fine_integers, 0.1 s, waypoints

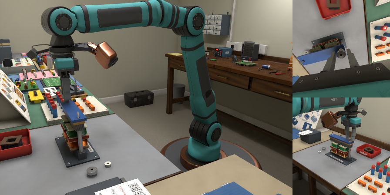R 794 -98 159, 0 0 -100, -34 -94 0, 35. Base. Camera 1139 605 390, -68 -67 -31, -70 71 1
79352,-9763,15855,-30912,5352,-53,3487,0,0,0

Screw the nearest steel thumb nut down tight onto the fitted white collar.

79365,-9746,15818,-30915,5534,-7,3487,-37,2,0
